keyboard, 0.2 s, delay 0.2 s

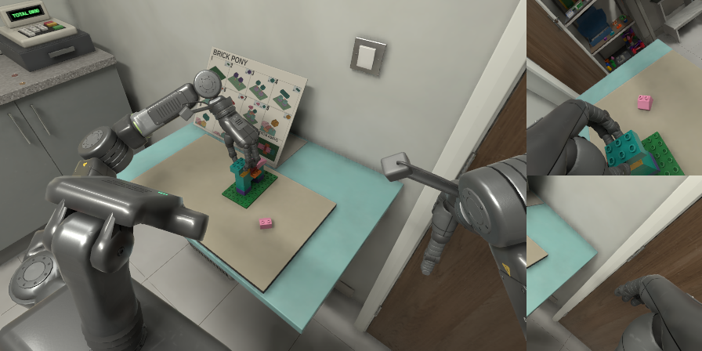R 257 386 266, 0 100 0, 53 0 85, 96, tips 15 -12 123, 21 106 124, 4 106 125, -13 107 122, -28 104 102. L -66 546 623, 0 100 -2, -81 1 59, 26, tips 16 -25 124, 24 -66 125, 7 -66 124, -10 -43 56, -22 -42 51. Base. Camera 681, -1 69 72, 100 1 0

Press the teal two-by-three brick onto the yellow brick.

R> d1 f1 w1 L> d1 r6 w1 thumb -1 15 3 index 1 -7 2 middle 1 -7 2
